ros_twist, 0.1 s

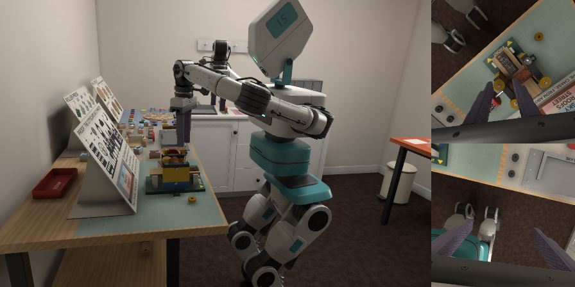R 261 -217 1082, 0 0 -100, 0 -100 0, 128. L 476 61 1002, 0 0 -100, 59 81 0, 42. Base. Camera 676 1054 1327, -30 -90 -31, -95 29 5

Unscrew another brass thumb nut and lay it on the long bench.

right_twist: {linear: {x: 0.000, y: 0.000, z: 0.000}, angular: {x: 0.00, y: 0.00, z: 0.00}}
right_gripper: {position: 0.128}
left_twist: {linear: {x: 0.004, y: -0.017, z: -0.003}, angular: {x: 0.07, y: -0.02, z: -0.19}}
left_gripper: {position: 0.042}
cmd_vel: {linear: {x: 0.000, y: 0.000}, angular: {z: 0.00}}
